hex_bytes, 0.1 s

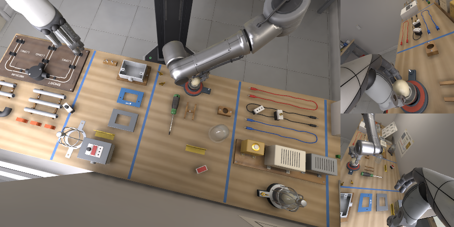R -289 434 347, 0 100 0, 72 0 -69, 68, tips 12 9 134, 26 92 135, 7 93 136, -11 44 71. L 133 735 377, 0 100 1, -97 0 -24, 36, tips 14 -24 134, 26 -76 135, 7 -76 135, -11 -44 67. Base. Camera 1675, 2 96 28, 100 -2 0

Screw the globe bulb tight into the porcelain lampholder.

80080080080080080057B8008008008008008008008008008008008007FD7FA7FF7FB809964AF1800800800800800800800800800800800800800800800
